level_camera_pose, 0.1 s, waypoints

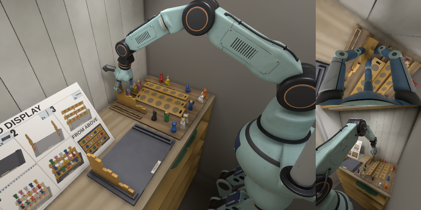R -193 535 808, -22 97 14, 52 0 85, 21, tips 0 -18 147, 16 10 146, -16 9 147. Base. Camera 643, 0 62 78, 100 0 0
R452634452478597514552500585021t500500500i500500500m500500500 B500500500

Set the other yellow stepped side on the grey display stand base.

R452634452478597514552500585010t500507500i495496500m506497500
